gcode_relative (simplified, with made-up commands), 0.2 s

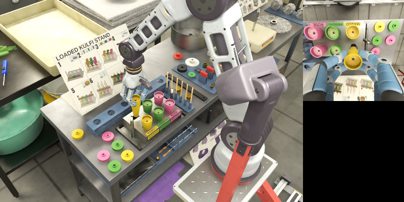R 679 69 182, 0 0 -100, 0 100 0, 25, tips 19 -22 146, 18 20 146, -18 19 146, -18 -21 146. Camera 36 609 992, 51 -50 -70, -70 -72 0

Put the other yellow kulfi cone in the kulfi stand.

G91 G1 X-0.1 Y-0.2 Z-6.4 A0.0 B0.0 C0.0 S11.0
